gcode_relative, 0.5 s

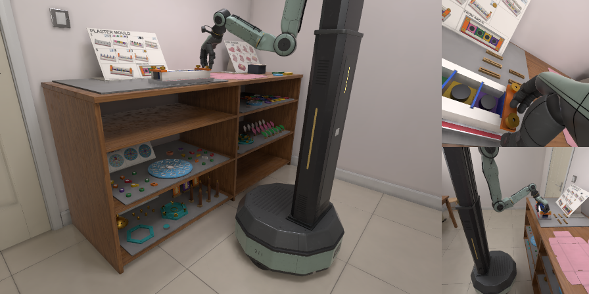R 536 103 978, 0 0 -100, 93 -36 0, 50, tips 20 21 149, 31 90 150, 9 91 150, -14 49 80. Base. Camera -509 1182 1045, 61 -71 -35, -75 -66 2

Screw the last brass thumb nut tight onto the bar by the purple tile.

G91 G1 X-0.1 Y0.0 Z18.7 A0.0 B0.0 C0.0 S49.8
